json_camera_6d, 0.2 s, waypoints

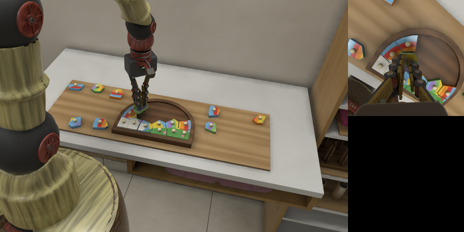R -112 -50 1103, -7 75 66, 89 -25 38, 8. Base. Camera 792, 5 -74 -67
{"arm": {"position": [-0.112, -0.050, 1.103], "rotation": [-0.451, -0.616, 0.646, 0.890, -0.254, 0.379], "gripper": 0.008}, "base": [0.000, 0.000, 0.000]}

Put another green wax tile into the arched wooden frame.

{"arm": {"position": [-0.100, -0.042, 1.109], "rotation": [-0.546, -0.576, 0.609, 0.836, -0.326, 0.442], "gripper": 0.000}, "base": [0.000, -0.001, 0.000]}
